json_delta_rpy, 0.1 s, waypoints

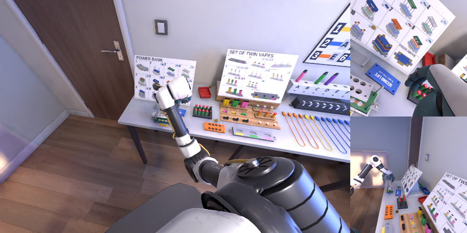R 482 -339 162, 0 0 -100, 69 -72 0, 62, tips 15 8 124, 24 85 125, 7 85 125, -10 40 66, -21 39 59. Base. Head -32 47. Camera 77 -46 646, 55 -36 -75, -53 -85 2

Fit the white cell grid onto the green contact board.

{"arm": {"position": {"x": 30.7, "y": 18.3, "z": -6.8}, "rotation": {"roll": 6.2, "pitch": 5.2, "yaw": 2.5}, "thumb": {"thumb_x": 0.1, "thumb_y": 0.1, "thumb_z": 0.0}, "index": {"index_x": 0.0, "index_y": 0.2, "index_z": 0.0}, "middle": {"middle_x": 0.0, "middle_y": 0.2, "middle_z": 0.0}, "ring": {"ring_x": 0.0, "ring_y": -0.2, "ring_z": -0.4}, "little": {"little_x": 0.2, "little_y": 0.0, "little_z": 0.0}}, "base": {"forward": 0.3, "left": 0.1, "turn_left": 0.0}, "head": {"pan": 0.9, "tilt": 0.3}}
